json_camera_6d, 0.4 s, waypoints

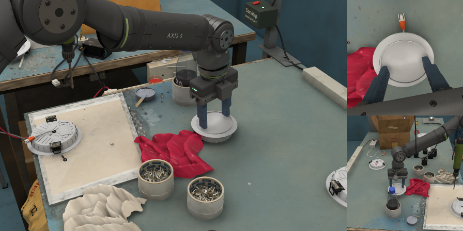R 100 4 1031, 8 80 60, 80 -41 44, 62. Camera 640, -1 -82 -57
{"arm": {"position": [0.100, 0.004, 1.031], "rotation": [-0.595, -0.449, 0.667, 0.800, -0.408, 0.439], "gripper": 0.062}}

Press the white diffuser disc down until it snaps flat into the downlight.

{"arm": {"position": [0.100, 0.012, 1.035], "rotation": [-0.594, -0.449, 0.668, 0.801, -0.407, 0.438], "gripper": 0.062}}
